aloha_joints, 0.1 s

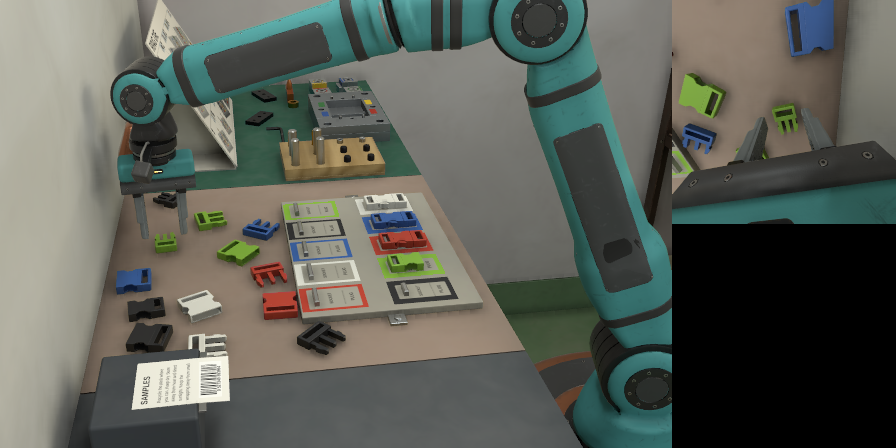R joints 19 18 90 0 72 70, 781 -255 41, 0 0 -100, 100 2 0, 48. Camera 756 857 614, -20 -86 -47, -97 23 -1
[0.340, 0.310, 1.570, 0.002, 1.258, 1.214, 0.44]

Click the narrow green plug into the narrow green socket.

[0.339, 0.312, 1.572, 0.002, 1.254, 1.215, 0.44]
